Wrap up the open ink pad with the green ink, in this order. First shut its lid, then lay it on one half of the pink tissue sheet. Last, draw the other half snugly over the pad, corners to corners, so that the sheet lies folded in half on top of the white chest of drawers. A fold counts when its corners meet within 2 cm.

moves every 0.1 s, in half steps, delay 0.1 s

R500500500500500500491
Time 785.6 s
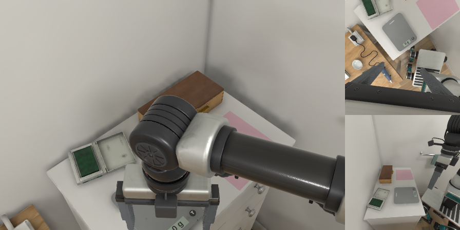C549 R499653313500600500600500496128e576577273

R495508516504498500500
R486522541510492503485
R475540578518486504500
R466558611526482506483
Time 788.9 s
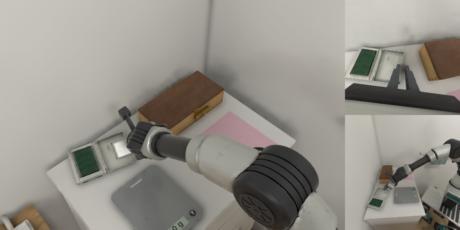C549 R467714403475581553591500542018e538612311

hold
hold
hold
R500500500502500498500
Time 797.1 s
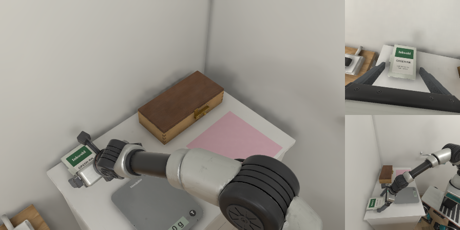C549 R439716383457581541570500572122e533617310

hold
R500502500500500500460
R500500500500500500460
R500500500500500500460
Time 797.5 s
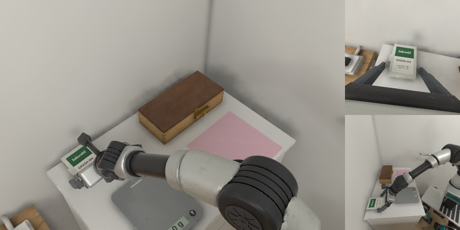C549 R439717383457580541570500572116e533617310

R500500500500500500475
hold
hold
R502472500
R506446499
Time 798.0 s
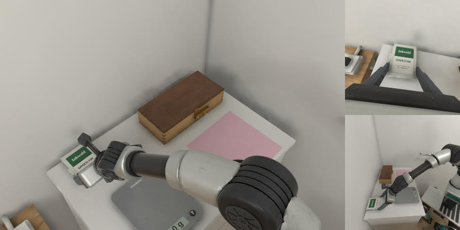C549 R439717383457580541570500572091e533617310

R527424492
R556424483
R591440472500502500500
R620458463
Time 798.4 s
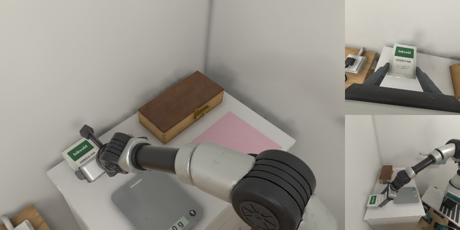C549 R444707381457580541570500572091e537611308

R638474458
R648482457
R650486457
R652488462498502498500
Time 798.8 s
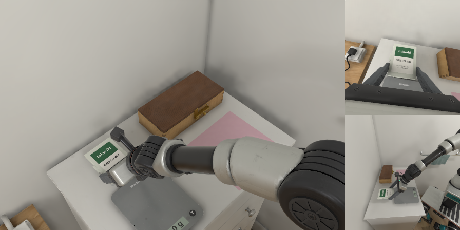C549 R464702375457580542570500571091e550596302

R653490470
R656494484
R657498498
R655502514500502500500
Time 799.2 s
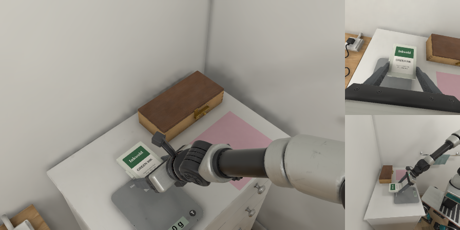C549 R488701371458581542571500571091e565586296

R652504528
R647508539
R642510551
R639514559
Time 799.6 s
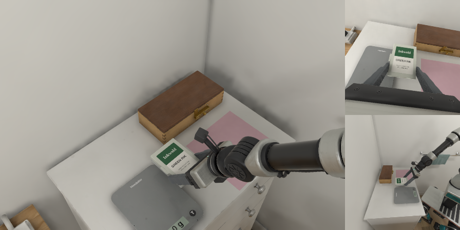C549 R511701375458581542571500570091e582583298

R634514568500502500500
R632516576
R627516584e604534544
R625520588e602542543
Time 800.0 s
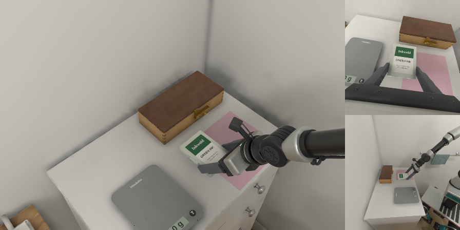C549 R532704385459581542571500570091e600585305

R622520589502502500500e599548541
R620522591
R618522591
R612520589
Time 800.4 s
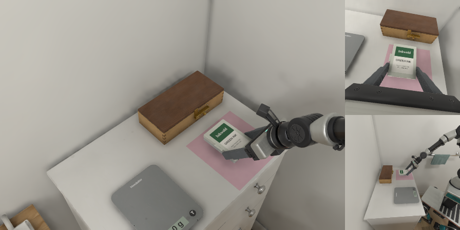C549 R550707399459581542572500570092e616592312

R598518575500502500500
R577514559
R549510537
R528506521502502500500
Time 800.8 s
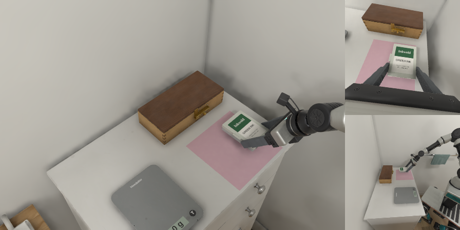C549 R565710410459581542572500569092e629601317

R513502509
hold
hold
hold
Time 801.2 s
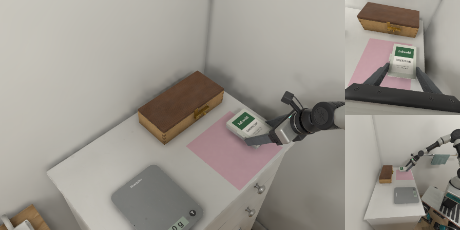C549 R568710412459580543573500569092e631603318

R498512500
R496524500
R494534499500498500500
R496536502
R498526500
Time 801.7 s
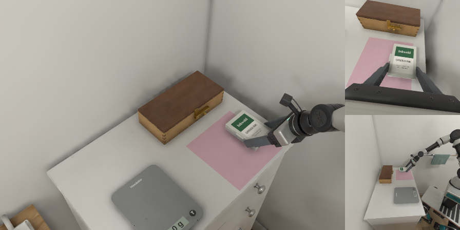C549 R567713412459580543572500569092e630604319

R498516500500500500526
hold
hold
hold
